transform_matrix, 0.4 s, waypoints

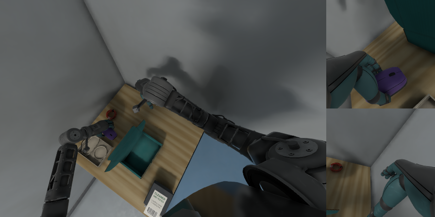R 475 -98 326, 0 0 -100, 100 0 0, 96, tips 15 -12 123, 21 106 124, 4 106 125, -13 107 122. L 518 179 74, 0 0 -100, -27 96 0, 52, tips 15 -10 125, 21 -78 125, 4 -78 126, -13 -77 121. Base. Camera 207 -30 855, 31 -19 -93, -53 -85 0
right matrix: -0.001 1.000 -0.003 0.475 1.000 0.001 0.001 -0.098 0.001 -0.003 -1.000 0.326; gripper: 0.096; thumb: 0.015 -0.012 0.123; index: 0.021 0.106 0.124; middle: 0.004 0.106 0.125; ring: -0.013 0.107 0.122
left matrix: -0.963 -0.271 -0.003 0.518 -0.271 0.963 0.002 0.179 0.002 0.003 -1.000 0.074; gripper: 0.052; thumb: 0.015 -0.010 0.125; index: 0.021 -0.078 0.125; middle: 0.004 -0.078 0.126; ring: -0.013 -0.077 0.121
base: 0.000 0.000 0.000

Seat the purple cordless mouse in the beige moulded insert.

right matrix: -0.001 1.000 -0.002 0.475 1.000 0.001 0.000 -0.098 0.000 -0.002 -1.000 0.326
left matrix: -0.754 -0.657 0.000 0.519 -0.657 0.754 -0.001 0.217 0.001 -0.001 -1.000 0.078; gripper: 0.037; thumb: 0.015 -0.031 0.122; index: 0.021 -0.067 0.124; middle: 0.004 -0.072 0.125; ring: -0.013 -0.075 0.122
